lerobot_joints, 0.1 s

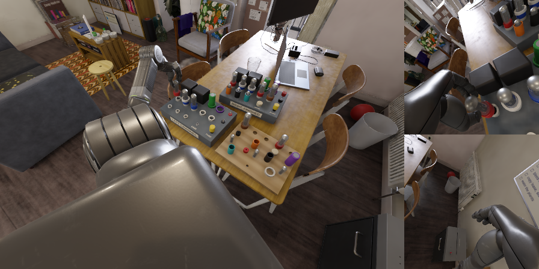R joints 114 38 -75 77 -102 94 -143, 554 -228 1336, 0 0 -100, 100 0 0, 96, tips 15 -12 123, 21 106 124, 4 106 125, -13 107 122, -28 104 102. L joints -2 46 52 74 42 -75 -20, 290 738 919, -1 0 -100, -87 -49 1, 23, tips 15 -27 124, 24 -65 126, 6 -65 125, -10 -43 56, -22 -42 51. Torso joints 370. Base. Head 58 54. Camera 31 64 1452, 31 49 -82, 85 -53 0
{"right_j1.pos": 113.9, "right_j2.pos": 38.1, "right_j3.pos": -75.0, "right_j4.pos": 76.7, "right_j5.pos": -101.8, "right_j6.pos": 94.0, "right_j7.pos": -143.2, "right_grip.pos": 100, "right_thumb_x.pos": 14.9, "right_thumb_y.pos": -12.0, "right_thumb_z.pos": 123.1, "right_index_x.pos": 21.1, "right_index_y.pos": 105.6, "right_index_z.pos": 124.2, "right_middle_x.pos": 3.9, "right_middle_y.pos": 106.3, "right_middle_z.pos": 125.3, "right_ring_x.pos": -12.5, "right_ring_y.pos": 106.7, "right_ring_z.pos": 121.6, "right_little_x.pos": -28.1, "right_little_y.pos": 104.4, "right_little_z.pos": 102.2, "left_j1.pos": -2.2, "left_j2.pos": 45.5, "left_j3.pos": 52.3, "left_j4.pos": 74.4, "left_j5.pos": 42.4, "left_j6.pos": -74.7, "left_j7.pos": -20.3, "left_grip.pos": 24, "left_thumb_x.pos": 14.5, "left_thumb_y.pos": -26.9, "left_thumb_z.pos": 124.0, "left_index_x.pos": 24.3, "left_index_y.pos": -64.6, "left_index_z.pos": 125.6, "left_middle_x.pos": 6.0, "left_middle_y.pos": -65.1, "left_middle_z.pos": 125.0, "left_ring_x.pos": -10.4, "left_ring_y.pos": -42.8, "left_ring_z.pos": 55.8, "left_little_x.pos": -21.9, "left_little_y.pos": -41.8, "left_little_z.pos": 50.9, "t1.pos": 370.1, "forward.pos": 0.0, "left.pos": 0.0, "turn_left.pos": 0.0, "pan.pos": 57.8, "tilt.pos": 54.4}

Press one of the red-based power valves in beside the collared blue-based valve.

{"right_j1.pos": 113.9, "right_j2.pos": 38.1, "right_j3.pos": -75.1, "right_j4.pos": 76.7, "right_j5.pos": -101.8, "right_j6.pos": 94.0, "right_j7.pos": -143.2, "right_grip.pos": 100, "right_thumb_x.pos": 14.9, "right_thumb_y.pos": -12.0, "right_thumb_z.pos": 123.1, "right_index_x.pos": 21.1, "right_index_y.pos": 105.6, "right_index_z.pos": 124.3, "right_middle_x.pos": 3.9, "right_middle_y.pos": 106.3, "right_middle_z.pos": 125.3, "right_ring_x.pos": -12.6, "right_ring_y.pos": 106.7, "right_ring_z.pos": 121.6, "right_little_x.pos": -28.2, "right_little_y.pos": 104.3, "right_little_z.pos": 102.2, "left_j1.pos": -2.2, "left_j2.pos": 44.9, "left_j3.pos": 52.0, "left_j4.pos": 73.7, "left_j5.pos": 42.2, "left_j6.pos": -73.4, "left_j7.pos": -20.8, "left_grip.pos": 8, "left_thumb_x.pos": 17.5, "left_thumb_y.pos": -47.9, "left_thumb_z.pos": 118.0, "left_index_x.pos": 22.6, "left_index_y.pos": -54.4, "left_index_z.pos": 122.4, "left_middle_x.pos": 5.8, "left_middle_y.pos": -55.7, "left_middle_z.pos": 121.3, "left_ring_x.pos": -10.5, "left_ring_y.pos": -42.4, "left_ring_z.pos": 55.9, "left_little_x.pos": -21.5, "left_little_y.pos": -41.7, "left_little_z.pos": 50.8, "t1.pos": 370.1, "forward.pos": 0.1, "left.pos": 0.0, "turn_left.pos": 0.0, "pan.pos": 57.7, "tilt.pos": 54.4}
